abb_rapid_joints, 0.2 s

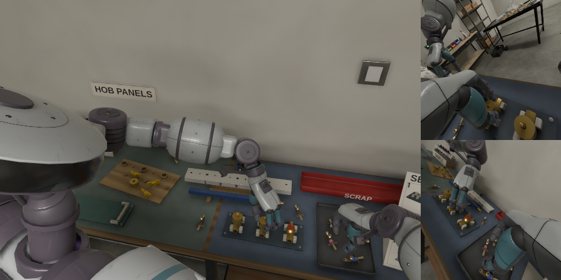R joints 111 66 -118 99 113 -26 -30, 689 -323 98, 3 12 -99, 70 70 11, 28, tips 21 24 153, 22 91 155, 9 54 93. L joints 91 26 -93 86 108 -56 -59, 650 -82 57, 1 0 -100, 32 95 0, 26, tips 24 -36 153, 34 -81 154, 9 -84 154. Torso joints 525. Base. Camera -62 -386 954, 66 47 -59, 56 -83 -3
T_ROB_R: MoveAbsJ [110.6,66.2,-118.3,99.4,113.5,-26.1,-30.0], vmax, fine, tool0;
T_ROB_R: g_MoveTo 28.0;
T_ROB_R: Set_thumb [21.1,24.5,153.4];
T_ROB_R: Set_index [21.7,91.5,154.6];
T_ROB_R: Set_middle [8.8,54.4,92.7];
T_ROB_L: MoveAbsJ [90.8,25.6,-92.9,85.8,108.0,-56.4,-59.3], vmax, fine, tool0;
T_ROB_L: g_MoveTo 25.7;
T_ROB_L: Set_thumb [24.3,-36.4,152.8];
T_ROB_L: Set_index [33.9,-81.2,154.0];
T_ROB_L: Set_middle [8.7,-83.8,154.0];
Set_torso [525.3];
Set_base [0.0,0.0,0.0];

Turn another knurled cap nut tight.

T_ROB_R: MoveAbsJ [110.8,66.3,-118.1,99.5,113.5,-26.2,-30.1], vmax, fine, tool0;
T_ROB_R: g_MoveTo 27.5;
T_ROB_R: Set_thumb [21.2,25.3,153.0];
T_ROB_R: Set_index [21.6,90.8,154.6];
T_ROB_R: Set_middle [8.8,54.6,92.8];
T_ROB_L: MoveAbsJ [91.2,22.3,-92.2,80.9,112.0,-65.0,-72.1], vmax, fine, tool0;
T_ROB_L: g_MoveTo 10.2;
T_ROB_L: Set_thumb [23.5,-57.2,146.1];
T_ROB_L: Set_index [32.5,-72.2,151.5];
T_ROB_L: Set_middle [8.3,-74.8,150.3];
Set_torso [524.3];
